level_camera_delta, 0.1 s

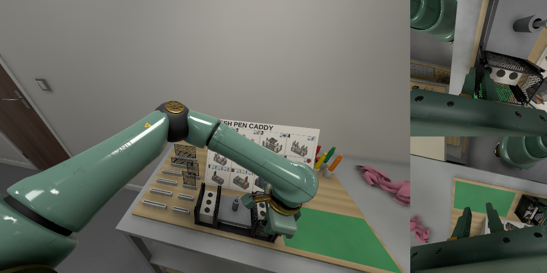R 444 265 118, 0 100 -1, -98 0 -21, 29. L 185 445 188, -1 100 1, 21 -1 98, 13. Base. Camera 546, 0 56 83, 100 0 0

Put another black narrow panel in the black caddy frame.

R500500500 L500483500 B500500500
